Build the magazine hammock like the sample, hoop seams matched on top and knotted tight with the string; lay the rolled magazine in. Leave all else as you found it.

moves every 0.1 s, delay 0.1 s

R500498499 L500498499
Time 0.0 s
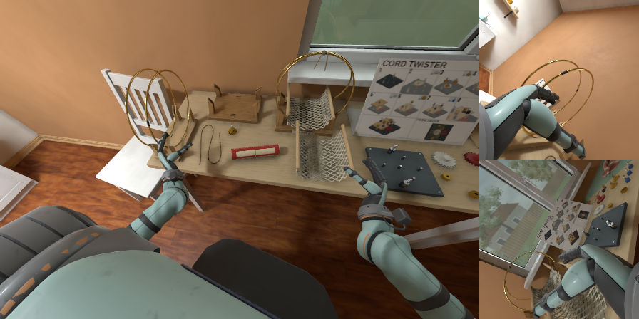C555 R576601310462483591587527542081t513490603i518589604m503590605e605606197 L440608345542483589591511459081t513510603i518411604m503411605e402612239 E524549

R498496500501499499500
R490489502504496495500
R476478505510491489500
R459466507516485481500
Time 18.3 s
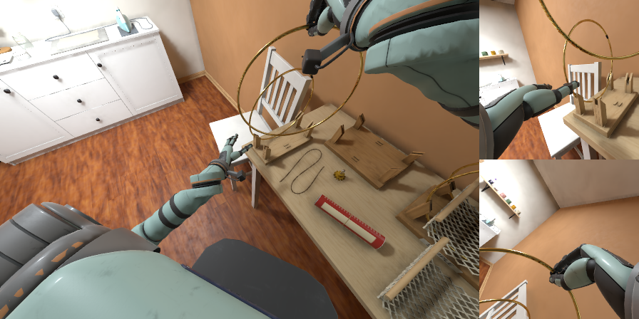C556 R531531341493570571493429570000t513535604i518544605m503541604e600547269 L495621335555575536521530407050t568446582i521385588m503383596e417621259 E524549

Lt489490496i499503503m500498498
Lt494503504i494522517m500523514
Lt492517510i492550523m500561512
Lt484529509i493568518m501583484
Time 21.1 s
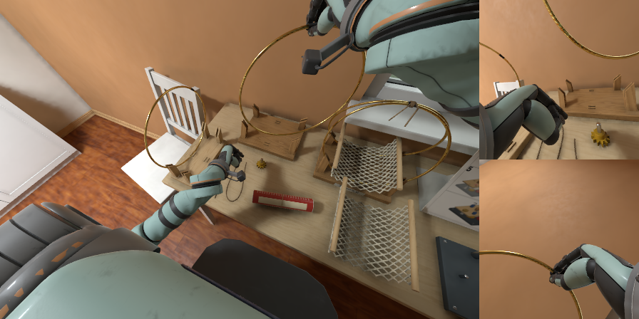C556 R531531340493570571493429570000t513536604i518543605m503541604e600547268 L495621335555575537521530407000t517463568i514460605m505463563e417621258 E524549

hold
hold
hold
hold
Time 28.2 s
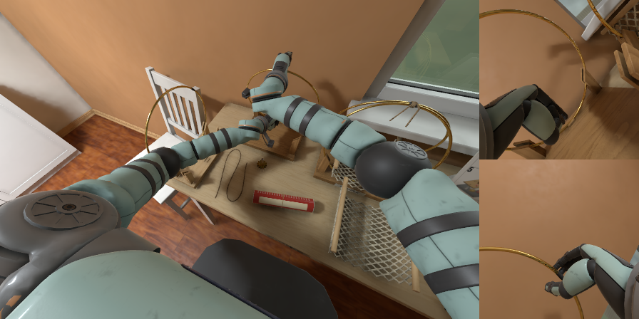C556 R532575386535560572526420554025t513521605i518558606m503558605e556561282 L533629380535585540448553433000t517463568i514460605m505463563e440598312 E524549

R498493492 L494488465492488489500
R496488486 L493489466493488489500
R494485483 L493489466493488489500i500499500
R493483482 L493489467492488489500e505523468
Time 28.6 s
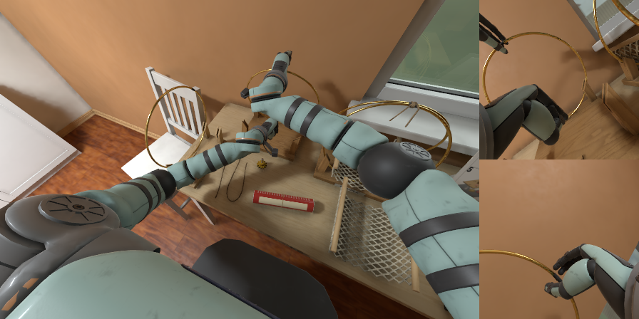C556 R531573384535560572526420555026t513520605i518558606m503559605e559562282 L530624364541583537467552421000t517463568i515462604m505463563e436609299 E524549

R490479476500499501500 L493490467492488489500i500499500e507521468
R489476472499497502500t500503500i500498500m500498500 L493490467493487490500i500499500e511520465
R494481478498493505500t500505499i500496499m500499500 L494489467492487490500e514518462
R501489486497488508500t500502500i500498500m500498500 L494489467492488489500i500499500e514515462
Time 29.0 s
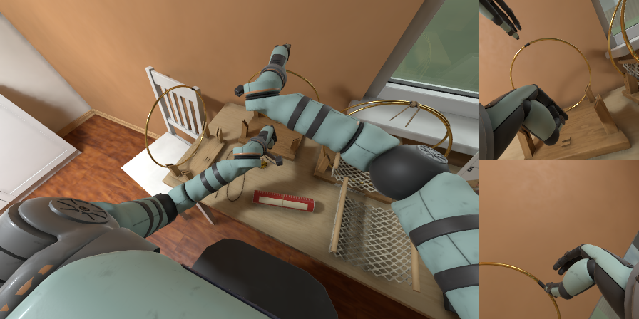C556 R526564374532562572526421556026t513520605i518558606m503558605e564563281 L526619350548580536491545411000t517463568i515462604m505463563e438619284 E524549

R504494492497486510500 L494490468493488490500i500499500e509510470
R505496496497485511500 L495491470493489491500e505506480
R505498498496485511500 L496493476494491492500i500499500e502503489
R505498498496485510500 L497495483496493494500e501502495
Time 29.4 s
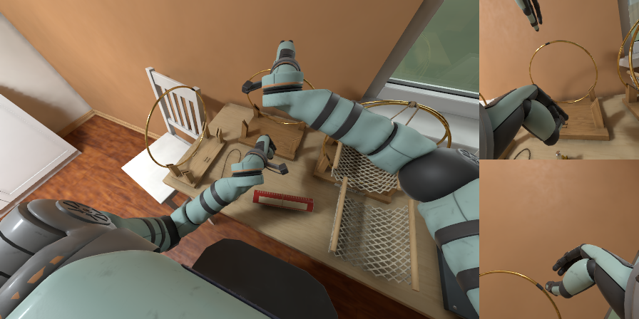C556 R526562371512567573525427563022t513522604i518556606m503557605e576562279 L523616338553577536510536407000t517463568i515463604m505463563e441624272 E524549

R505498498496485510500e526491492 L499497490e501500498
R505498498496485510500 Li499500500e501500500
R506497498496485510500
R506498498496485511500 L500498499i500499501
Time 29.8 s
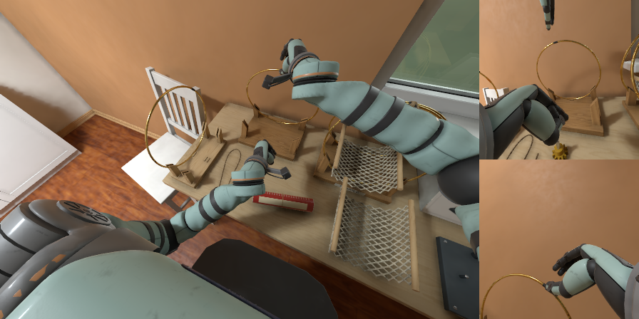C556 R527562370485571569520434573022t513522605i518556606m503557605e587559275 L522614332555575536520530407000t517463568i515463603m505463563e441624270 E524549

R505499498496485511500 Li500498501
R505499498496485510500 Li500498501
R504498499496485510500 Li499498501
R504498499496485510500
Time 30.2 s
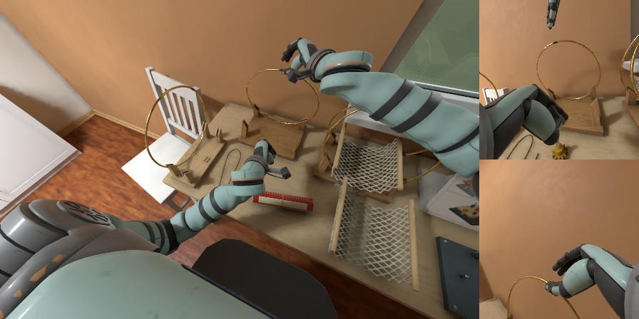C556 R529562370459571558513442580022t513522605i518556606m503557605e594556271 L522614332555575536520530407000t517463568i515462604m505463563e441624270 E524549

R503499498496485510500
R500500497496485510500e500449500
R502499498497487510500
R507496500498490509500
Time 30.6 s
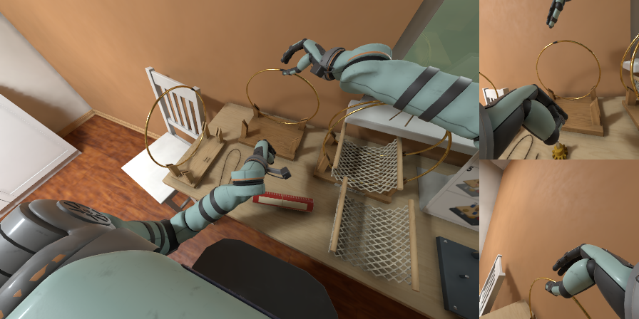C556 R529562369435565539500448586022t513522605i518556606m503557605e597543270 L522614332555575536520530407000t517463568i515461604m505463563e441624270 E524549

R506495499497491508500
R503499498496488508500
R503500498496486509500
R503500498496485509500
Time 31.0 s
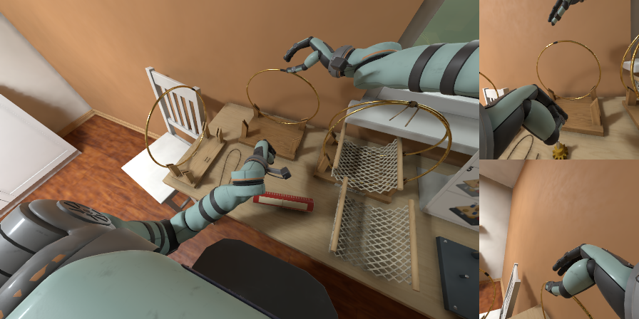C556 R532561369421556526493451587022t513522605i518556606m503557605e588524273 L522614332555575536520530407000t517463568i515461604m505463563e442624270 E524549

R503501499496486509500
R502500499497490507500
R500500498498493505500
R499499497499496503500
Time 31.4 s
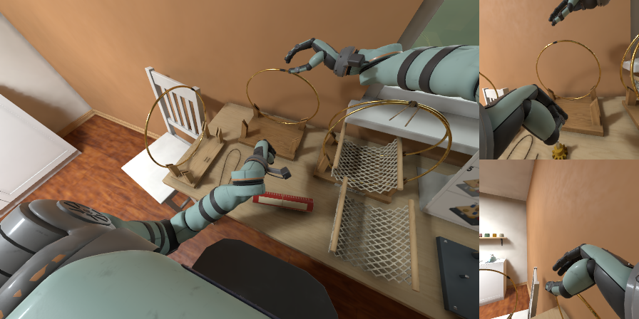C556 R532561368412547506482455587022t513522605i518556606m503557605e581531277 L522614332555575536520530407000t517463568i515461604m505463563e441624269 E524549

hold
hold
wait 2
L500499500
R499498498 L500500500
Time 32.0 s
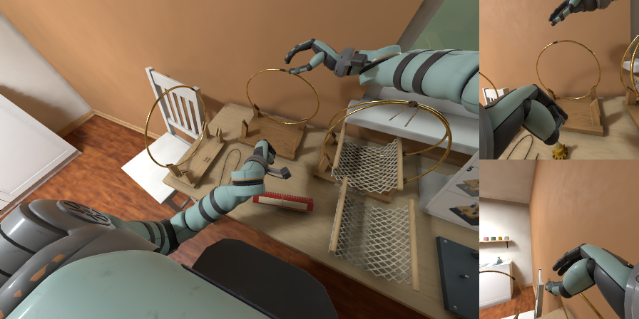C556 R532561368411545503480455587022t513522605i518556606m503557605e580533278 L522614332555575536520530407000t517463568i515461604m505463563e441624269 E524549

hold
L499499499
hold
hold
B500505504
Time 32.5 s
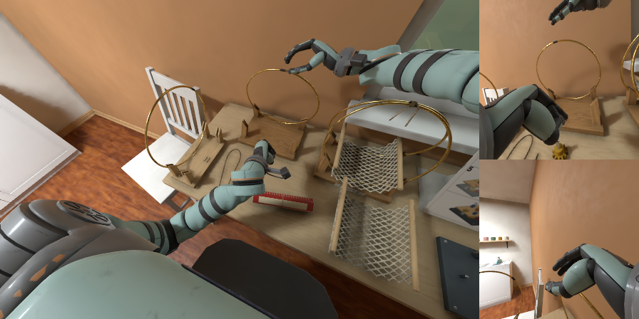C556 R532561368411545503480455587022t513522605i518556606m503557605e580533278 L522614332555575536520530407000t517463568i515461604m505463563e441624270 E524549

L500498499 B500516513
B500531525
B500544535
B500552542
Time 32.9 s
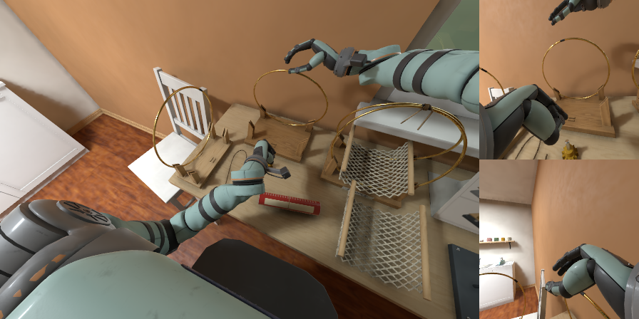C555 R531561368410544503481454587022t513522605i518556606m503557605e577533280 L520614333555575537520531407000t517463568i515461604m505463563e438624271 E524549

B499555544
B499552541
B499543535
B500530525
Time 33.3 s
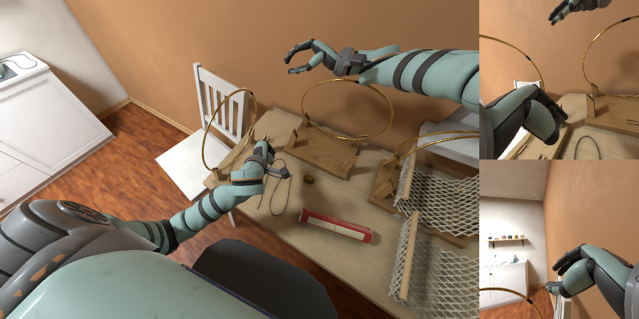C556 R532561368411545503480455587022t513522605i518556606m503557605e582532276 L522614332556575536520530407000t517463568i515461604m505463563e442624268 E524549

B500515513
hold
hold
hold
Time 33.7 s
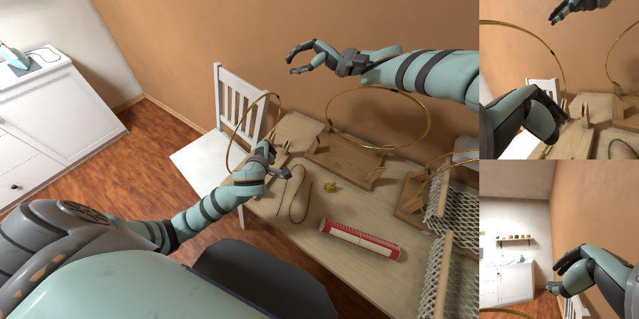C556 R533561367411545503480455587022t513522605i518556606m503557605e583533277 L523614332556575536520530407000t517463568i515461604m505463563e444624269 E524549

hold
hold
hold
hold
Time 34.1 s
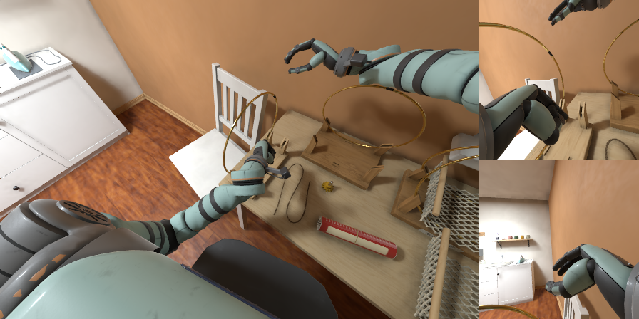C556 R532561368411545503480455587022t513522605i518556606m503557605e580533278 L522614332555575536520530407000t517463568i515461604m505463563e441624270 E524549

hold
hold
R502509497
R503521495
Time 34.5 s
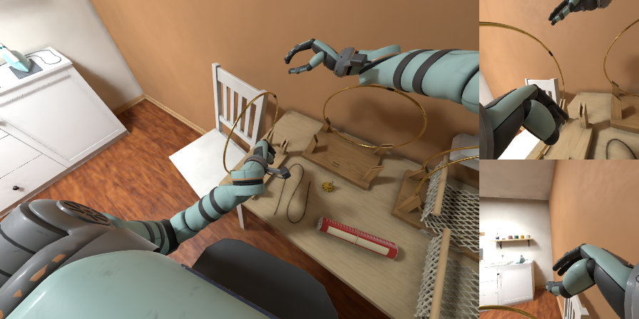C556 R532561368411545503480455587022t513522605i518556606m503557605e580533278 L522614332555575536520530407000t517463568i515461604m505463563e441624270 E524549

R505529494
R505533494
R499529495
R493521496
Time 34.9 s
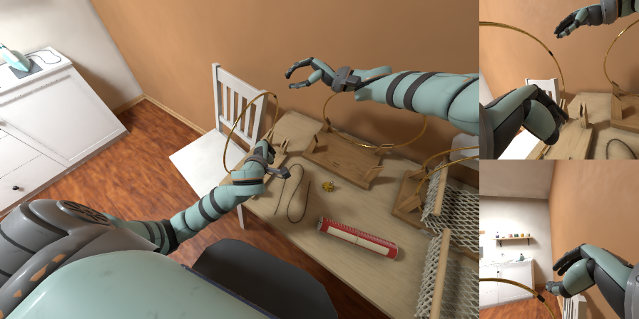C556 R534574366410544503480455587022t513522605i518556606m503557605e582540278 L522614332555575536520530407000t517463568i515461604m505463563e441624270 E524549

R487514497
R483510498
R482509499
R484507499
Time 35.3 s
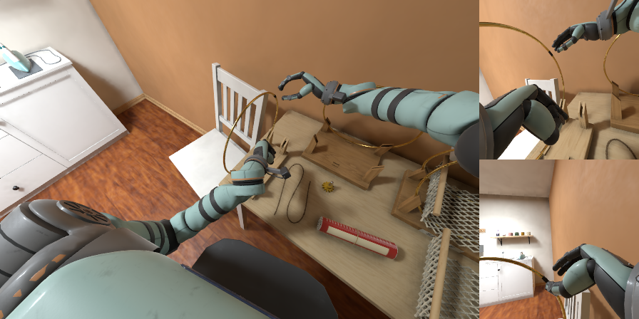C556 R529582366411545503480455587022t513522605i518556606m503557605e580545279 L522614332555575536520530407000t517463568i515461604m505463563e441624270 E524549

R490503499
hold
R500498498
Rt500503500i500496500m500497500
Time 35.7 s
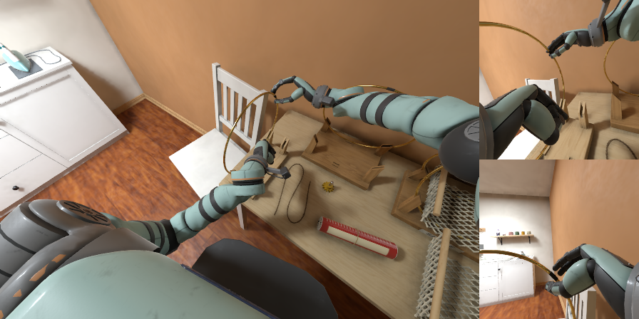C556 R525584366411545503480455587022t513522605i518556606m503557605e578547280 L522614332555575536520530407000t517463568i515461604m505463563e441624269 E524549

Rt500505500i500493500m500495500
hold
Rt500505500i500493499m500495500
Rt500505500i500493499m500495500
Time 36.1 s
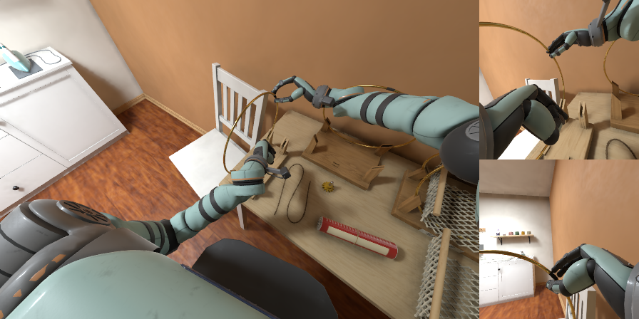C556 R525584366411545503480455587015t513525605i518552606m503553605e578547280 L522614332555575536520530407000t517463568i515461604m505463563e441624270 E524549

Rt500505500i500494500m500495500
Rt500505500i500495500m500495500
Rt500500499i500499500m500495500
Ri500500499m500495500
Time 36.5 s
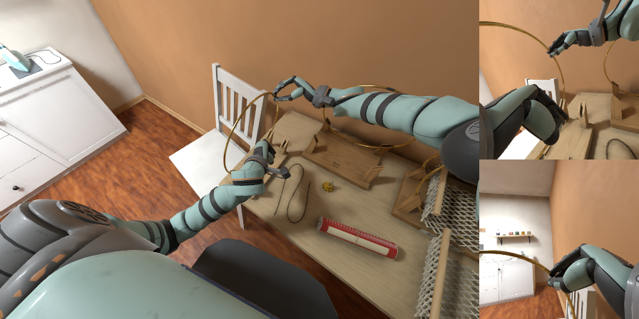C556 R525584366411545503480455587004t513530605i518546606m503547605e578547280 L522614332555575536520530407000t517463568i515461604m505463563e441624270 E524549

Rt500505499i500496499m500500499
Rt501510498i499493498m500500499
Rt501512497i499492498
Rt501510497m500498499
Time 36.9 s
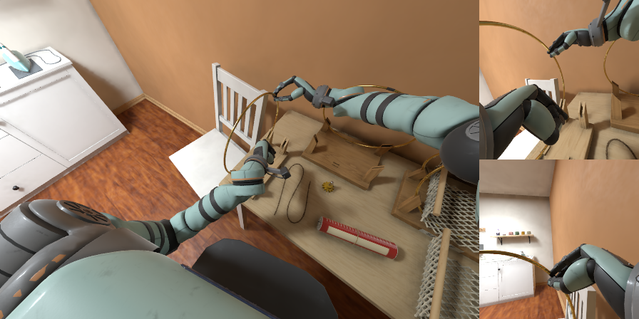C556 R525584366411545503480455587002t513530605i518544606m503545605e578547280 L522614332555575536520530407000t517463568i515461604m505463563e441624270 E524549

hold
hold
R500497498501500499500
R499496497
R498494495503500498500
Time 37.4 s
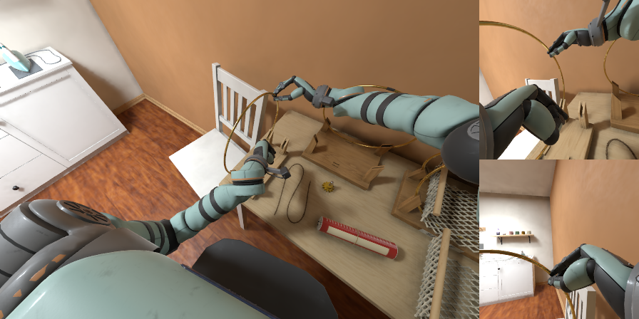C556 R525584366411545503480454587001t513531605i518544606m503545605e579547280 L522614332555575536520530407000t517463568i515461604m505463563e441624270 E524549

R496492494504500496500
R495490492506500495500
R494489491507500494500e506485497
R492488490509500493500e506484496
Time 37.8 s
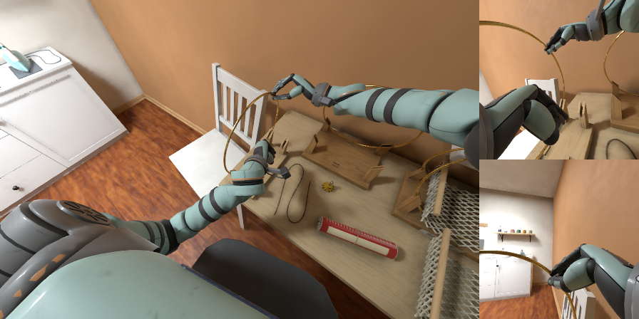C556 R523581364414550507477450583000t513531605i518544606m503545605e582543278 L522614332555575536520530407000t517463568i515461604m505463563e441624269 E524549

R491487488510500492500
R490486486511500491500
R488486484512500490500
R487485483514499489500
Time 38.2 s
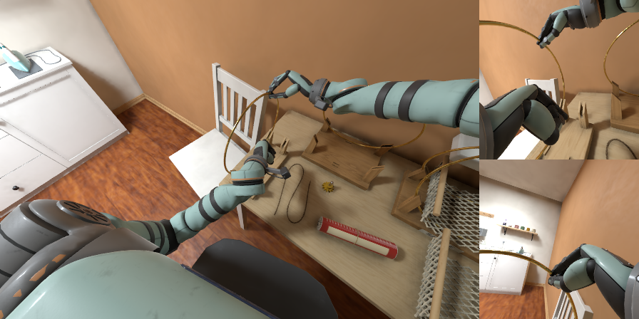C556 R519577359421559516470441575000t513532604i518543606m503544605e586536276 L522614332555575536520530407000t517463568i515461604m505463563e441624270 E524549

R486486482514499488500
R485487482514500489500
R486486482513500490500
R487482483512499490500
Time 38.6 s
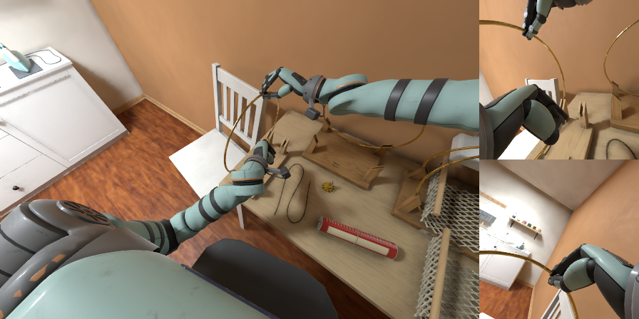C556 R513572353432568529459433561000t513532604i517543606m503544605e593534272 L522614332555575536520530407000t517463568i515461604m505463563e441624270 E524549

R487479485511500491500
R488477487509501493500
R490476489508503494500
R492474491506505494500
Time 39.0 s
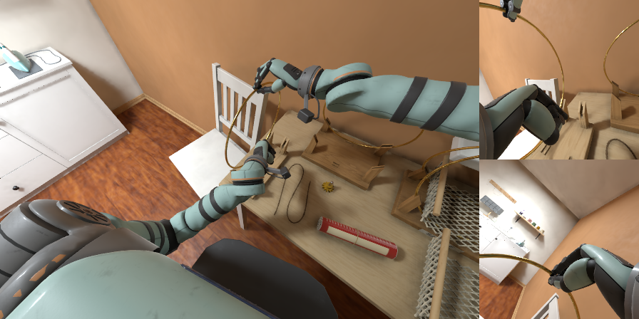C556 R508563348442571541451430552000t513532604i517543606m503544605e598540269 L522614332555575536520530407000t517463568i515461604m505463563e441624270 E524549

R495473495505507495500
R497471498504509497500
R498470500502511499500
R499471502501513499500
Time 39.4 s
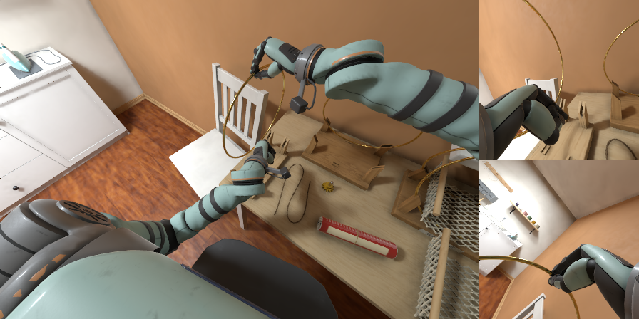C556 R507552347452571551452430553000t512532604i517542605m503545605e598549270 L522614332555575536520530407000t517463568i515461604m505463563e441624270 E524549

R500473504501514500500
R500476505501516500500
R501480505501516500500
R501483504501515500500
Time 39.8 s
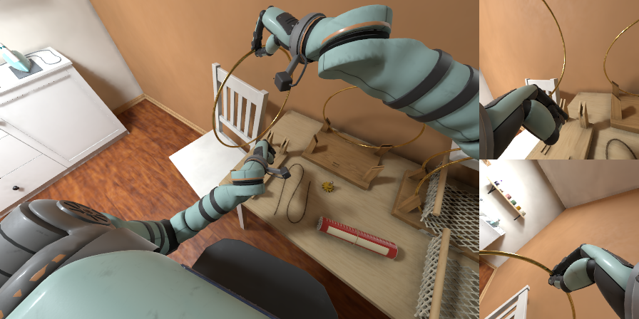C556 R507541349465571561465430562000t513532604i517542605m503545605e593549273 L522614332555575536520530407000t517463568i515461604m505463563e441624270 E524549

R501485503500513500500
R501487502500511500500
R500490502500510500500
R500491501500508500500t500508497i500494497m501500500
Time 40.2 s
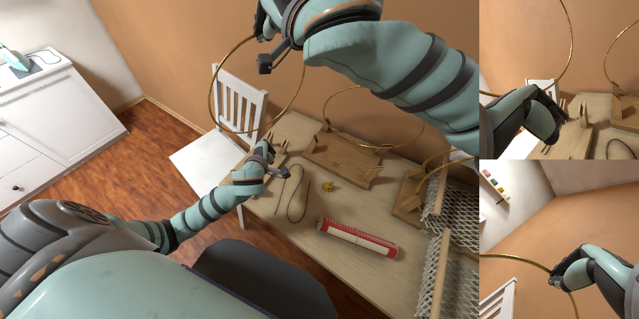C556 R508536352477571567477430567000t513532604i517542605m503544605e587547276 L522614332555575536520530407000t517463568i515461604m505463563e441624270 E524549

R500492500501505500500
R501495500501503500500
R500497499500502500500
R500497499
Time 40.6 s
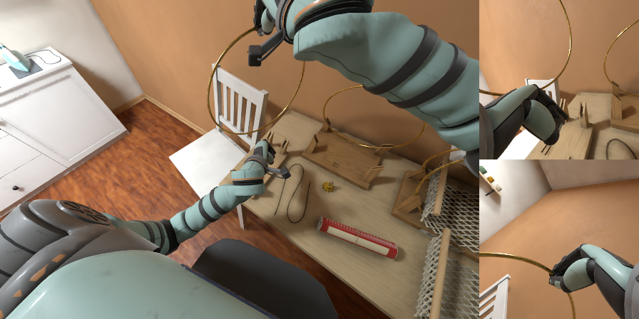C556 R509534353482571568482429568000t512533604i518541605m504545605e585546277 L522614332555575536520530407000t517463568i515461604m505463563e441624270 E524549

hold
Rt502506498i499497499m499498499
hold
hold
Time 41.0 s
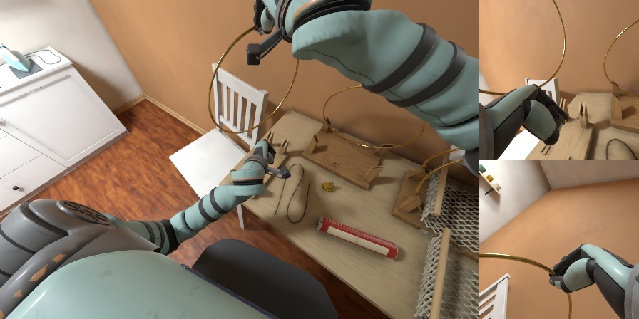C556 R509533353482571568482429569000t512533604i518541604m504545605e584545278 L522614332555575536520530407000t517463568i515461604m505463563e441624270 E524549

R500498498500501500500
R500498498500502500500
R501499498500504500500
R501499498501505500500
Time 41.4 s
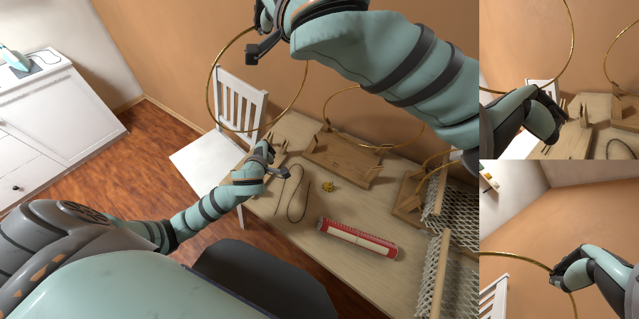C556 R509534353484571569484429569000t512533604i518541605m503544604e583545278 L522614332555575536520530407000t517463568i515461604m505463563e441624270 E524549

R501499498501507500500
R502500498500509500500
R502500497501511500500
R502500497501512500500
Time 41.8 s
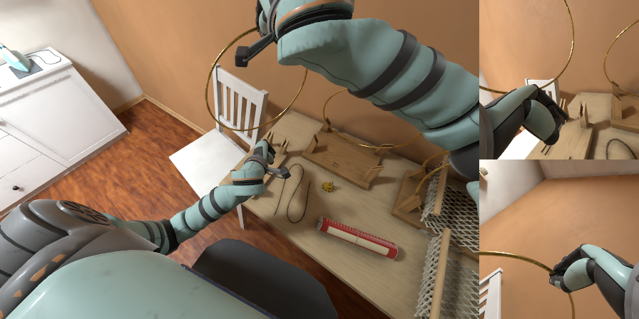C556 R510534353492570571492429570000t512533604i518541605m503544604e581546279 L522614332555575536520530407000t517463568i515461604m505463563e441624270 E524549

R502501498501514500500
R503502498501515500500
R503502498501516500500
R503501498501516500500t503506499i499495498e479504505
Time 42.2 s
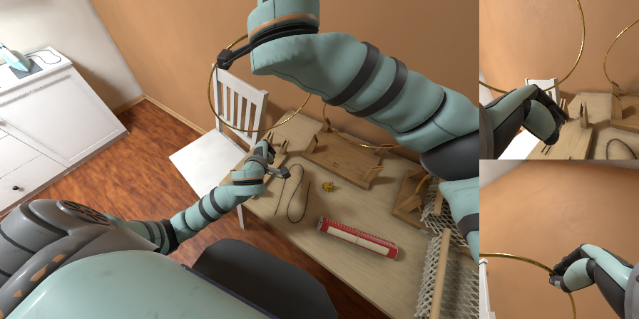C556 R511535352505569572505428569000t512533604i518541605m503544604e574549281 L522614332555575536520530407000t517463568i515461604m505463563e441624270 E524549

R502501498501514500500
R502500498500512500500
R503500498500511500500
R502500498501509500500
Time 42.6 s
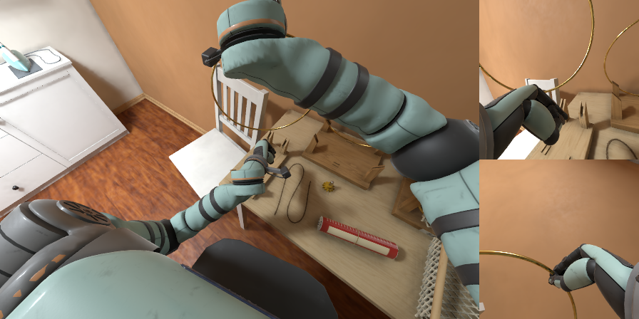C556 R513536352521569569521428566000t513533604i517541605m503544604e565551283 L522614332555575536520530407000t517463568i515461604m505463563e441624269 E524549

R502499498501507500500
R502499498500505500500
R501499498500503500500t501507498m500499500
R500499498501502500500
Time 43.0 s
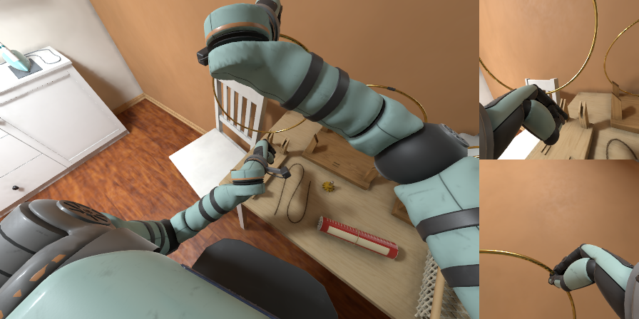C556 R514537352528569567528427563000t513533604i517541605m503544604e560553283 L522614332555575536520530407000t517463568i515461604m505463563e442624270 E524549

R501498498
hold
hold
hold
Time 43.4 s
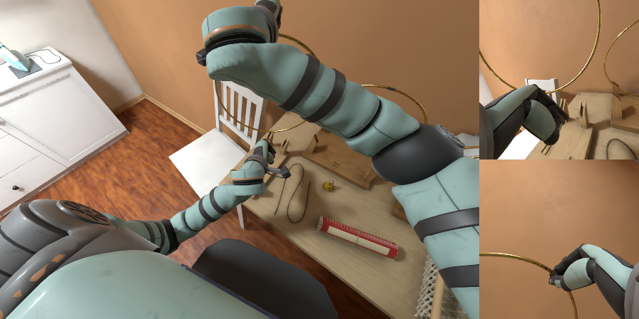C556 R514537352529568567528427562000t512533604i517541605m503543604e559553283 L522614332555575536520530407000t517463568i515461604m505463563e441624269 E524549

hold
B500500499
B501498491
B501494475
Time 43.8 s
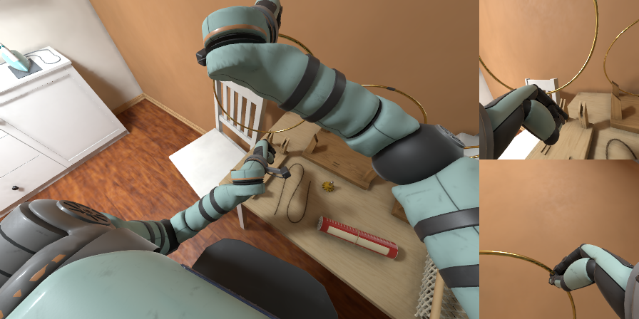C556 R514537352529568567528427562000t512533604i517541605m503543605e559553283 L522614332555575536520530407000t517463568i515461604m505463563e441624269 E524549

B502490459
B503487446
B503486438
B503485435
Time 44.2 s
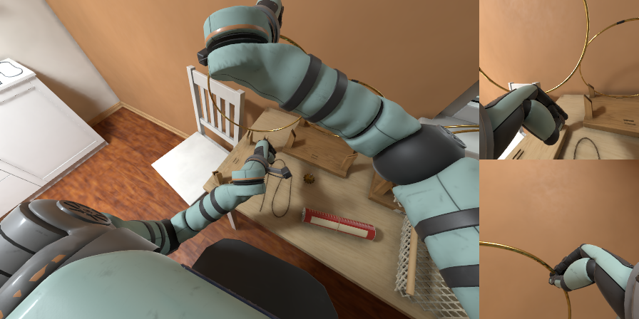C556 R515537352529568567528427562000t512533604i517541605m503544605e561553283 L523614332555575536520530407000t517463568i515461604m505463563e443624269 E524549

B503485438
B503487447
B502491460
B501495476
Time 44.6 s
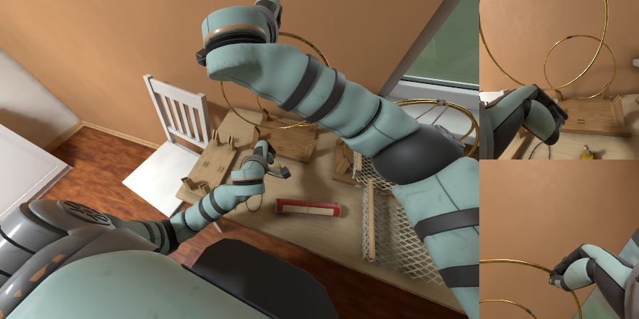C556 R514537352528568567528427562000t512533604i517541605m503543604e557553284 L522614332555575536520530407000t517463568i515461604m505463563e439624269 E524549

hold
hold
hold
hold
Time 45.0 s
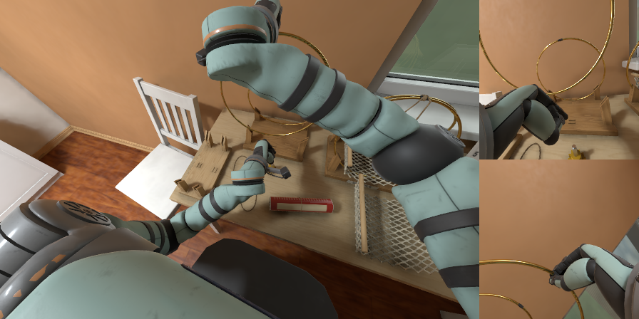C556 R514537352529568567528427562000t512533604i517541605m503543604e560553283 L522614332555575536520530407000t517463568i515461604m505463563e442624269 E524549

hold
hold
Rt501508497
hold
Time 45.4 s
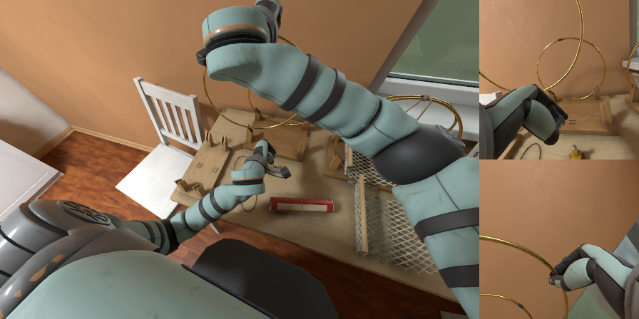C556 R514537352529568567528427562000t512533604i517541605m503544605e559553283 L522614332555575536520530407000t517463568i515461604m505463563e441624270 E524549

hold
R502499499500501500500 L499498501500503503500
R504502501500502500500t502507498 L499497504501507507500
R506505504500503500500 L498497506501510509500
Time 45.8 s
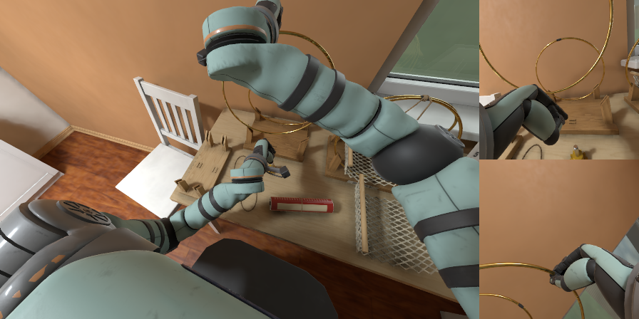C556 R514537352529568567529427562000t511534604i517541605m503543604e559553283 L522614333555576535518530406000t517463568i515461604m505463563e441624270 E524549

R508507506500504500500 L497497507501512511500
R511510509500505500500 L496497508501513512500
R513513511500505500500 L497497508501514512500e487487528
R515515514499505500500 L497497507501513512500e487486528
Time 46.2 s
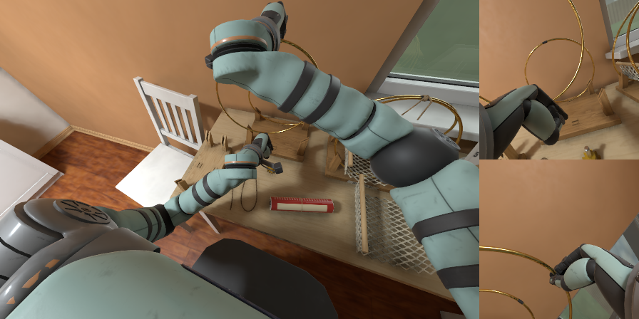C556 R519542356534568565533427560000t511534604i517541605m503543605e559555283 L520614336546585527493533406000t517463568i515461604m505463563e437621279 E524549

R517517516499506501500 L497496507501513512500
R518519517499506501500 L497496508501513512500
R518520517498506501500 L497497508501513512500
R517519517497505501500e499497501 L497497507501513512500
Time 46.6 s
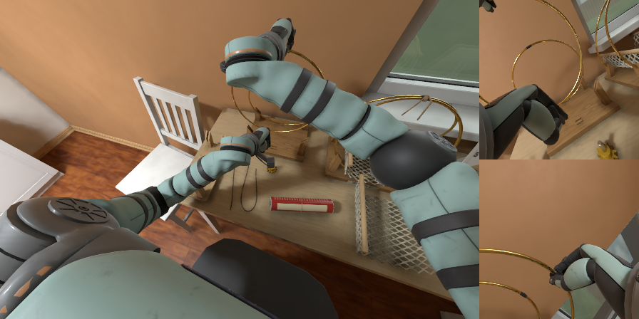C556 R526551364539570560539428558000t511534604i517541605m503543605e560556283 L518613340534592520469531410000t517463568i515461604m505463563e432614291 E524549

R515518516496504501500e498495501 L497496507501513512500
R514515513496503501500e496497501 L497497507500513512500
R511512510496502501500e496497500 L499498510500513511500
R507510508496501502500 L506501520501512510500
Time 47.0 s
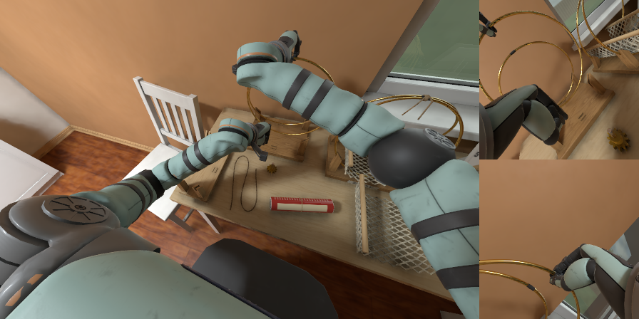C556 R533560371541574553543432560000t511534604i517541605m503543605e559555283 L516613344521597515446524419000t517463568i515461604m505463563e429607300 E524549

R505508505496501502500 L514505531501509508500
R504506503496500501500 L520508539500505505500
R502503501497500501500 L524510542
R501501500498500501500 L525511542
